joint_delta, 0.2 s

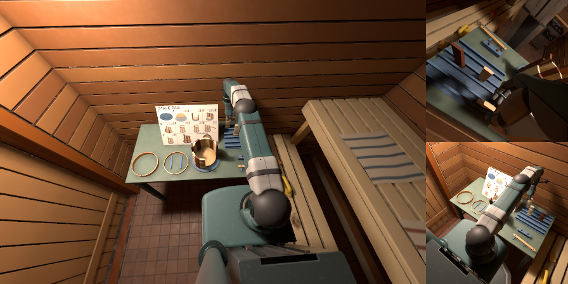R joints -2 76 39 76 -171, 717 6 977, 42 -8 -90, -90 10 -43, 30, tips 15 25 124, 24 70 125, 6 69 125. Torso joints 807. Base. Head -4 58. Camera 9 169 1744, 53 -4 -85, -7 -100 0

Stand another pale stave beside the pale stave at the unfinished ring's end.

R499498505495501500t500499500i500500500m500500500 B500500500
